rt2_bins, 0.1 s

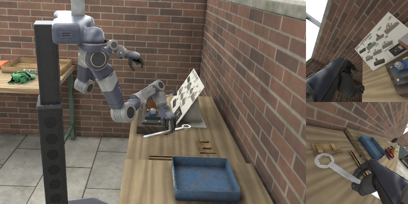R 477 -94 92, 1 -3 -100, 27 -96 3, 15, tips 15 32 125, 24 61 125, 7 61 125, -10 42 56, -22 42 51. L 421 441 292, 34 23 -91, -94 4 -34, 26, tips 15 -18 124, 15 -75 125, 6 -44 74, -10 -40 66, -21 -39 60. Base. Camera -33 -1515 820, 26 90 -36, 96 -26 5

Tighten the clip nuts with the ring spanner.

0 128 130 133 127 128 142 254 128 128 128 128 128 128 128 128 128 128 128 128 128 128 128 128 128 128 128 128 128 184 128 128 128 128 128 128 128 128 128 128 128 128 128 128 128 128 128 128
